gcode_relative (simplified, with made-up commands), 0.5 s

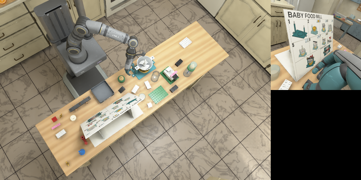R 468 204 209, 35 11 -93, 27 -96 -1, 14, tips 13 20 105, 13 58 105, 6 36 62. Base. Camera 883 -178 1500, -22 24 -95, 59 80 7

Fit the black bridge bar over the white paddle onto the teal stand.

G91 G1 X0.1 Y0.0 Z-0.1 A0.1 B0.0 C0.0 S15.0
M100 (base) 12.2 -44.5 0.0
